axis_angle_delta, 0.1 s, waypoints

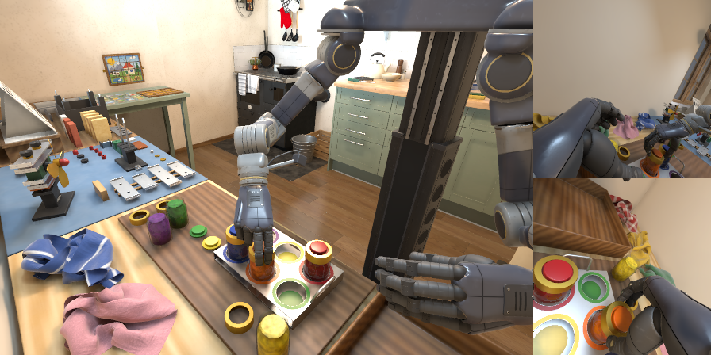R 495 -3 105, 1 1 -100, 54 84 1, 50, tips 14 14 124, 23 79 125, 6 80 125, -10 43 56, -22 42 50. L 434 254 237, 7 -92 -38, -95 6 -32, 76, tips 15 -1 125, 21 -92 126, 4 -92 125, -12 -93 122, -28 -94 108. Base. Camera 757 375 524, -52 -72 -47, -81 59 0

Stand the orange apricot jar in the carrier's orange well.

right position: 0.0 0.0 0.0; rotation: -0.03 -1.00 -0.09 0.6; gripper: 3.6; thumb: 0.0 0.4 0.0; index: 0.0 -0.2 0.0; middle: 0.0 -0.2 0.0; ring: 0.0 -0.1 0.0; little: 0.0 0.0 0.1
left position: 0.0 0.0 0.0; gripper: 7.7; thumb: 0.0 0.0 0.0; index: 0.0 -0.1 0.0; middle: 0.0 0.0 0.0; ring: 0.0 0.1 0.0; little: -0.1 0.1 0.0
base: 0.0 0.0 0.0
